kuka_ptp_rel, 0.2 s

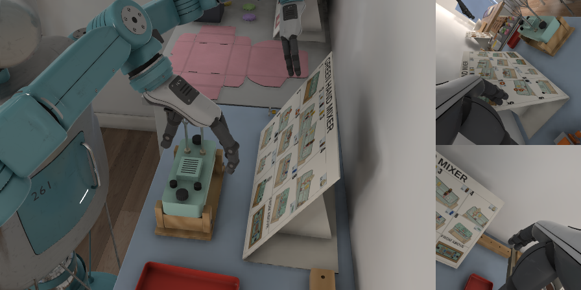R joints 132 7 -83 99 -95 97 -89, 444 42 303, 0 0 -100, 100 0 0, 96, tips 15 -12 123, 21 106 124, 4 106 125. L joints 101 82 -70 64 119 -96 -89, 453 558 202, 23 6 -97, -29 96 0, 96, tips 15 12 123, 21 -106 124, 4 -106 125. Torso joints 249. Base. Camera 695 -421 768, -32 69 -65, 91 42 -1

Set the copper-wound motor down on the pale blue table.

R: PTP_REL {A1 0.12, A2 0.00, A3 0.09, A4 -0.09, A5 0.08, A6 0.07, A7 -0.09}
L: PTP_REL {A1 3.88, A2 0.01, A3 -4.35, A4 -2.02, A5 0.72, A6 -0.38, A7 -2.71}
SET_torso({t1 -1.0})
